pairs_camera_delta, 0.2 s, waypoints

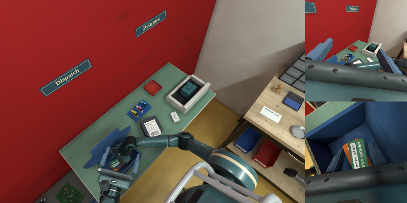R -224 365 1051, -50 68 53, -50 -73 46, 58. L -117 206 685, 20 -80 57, 97 25 1, 110. Base. Camera 1141, 0 -52 -85

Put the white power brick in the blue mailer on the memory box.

R: position x=+0 y=-24 z=-39 rotation rx=+0.0 ry=+0.1 rz=-0.1 | L: position x=+0 y=+0 z=+0 | base forward=+0 left=+0 turn_left=+0.0
